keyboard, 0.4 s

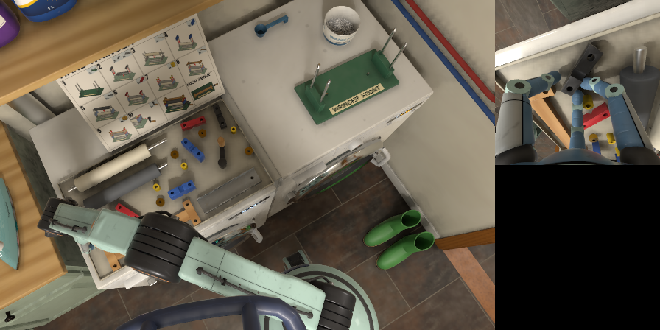R -428 1099 131, 0 100 0, 29 0 96, 28, tips 0 -38 147, 12 7 147, -12 7 147. Base. Camera 1125, 0 96 29, 100 0 0

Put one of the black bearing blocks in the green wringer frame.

> d1 f1 x2 thumb 0 3 0 index -1 0 0 middle 1 0 0
